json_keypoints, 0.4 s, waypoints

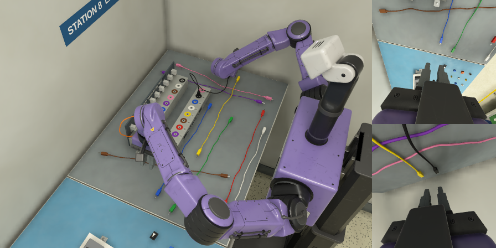R 471 -488 85, 0 -78 -63, 99 -9 10, 21. L 519 238 232, 7 11 -99, -100 -2 -7, 21. Base. Camera 149 740 1149, 27 -59 -76, -91 -42 0
{"right": {"points": [472.0, -394.6, 160.3, 451.3, -486.4, 83.2, 491.7, -489.9, 87.3]}, "left": {"points": [510.4, 225.1, 350.8, 498.5, 238.0, 230.4, 539.1, 238.7, 233.3]}, "base": [0.0, 0.0, 0.000]}

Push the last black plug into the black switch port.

{"right": {"points": [481.1, -426.5, 86.3, 470.5, -526.6, 17.7, 511.0, -522.6, 17.7]}, "left": {"points": [510.7, 224.8, 351.0, 498.7, 237.7, 230.6, 539.4, 238.5, 233.5]}, "base": [-0.1, 0.0, 0.000]}
